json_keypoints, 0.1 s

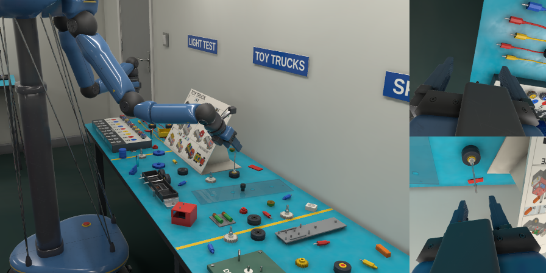R 553 -597 134, 66 25 -70, -35 94 1, 44. L 448 400 105, 0 0 -100, 0 -100 0, 94. Base. Camera -218 -1925 668, 42 86 -31, 90 -43 1
{"right": {"points": [473.0, -626.7, 219.0, 563.9, -626.9, 134.3, 541.5, -566.5, 134.6]}, "left": {"points": [447.6, 399.8, 225.0, 447.7, 342.8, 105.0, 447.7, 456.8, 105.1]}, "base": [0.0, 0.0, 0.000]}

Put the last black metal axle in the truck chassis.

{"right": {"points": [473.9, -626.3, 186.5, 559.4, -614.3, 101.1, 546.4, -579.2, 101.2]}, "base": [0.1, 0.0, 0.000]}
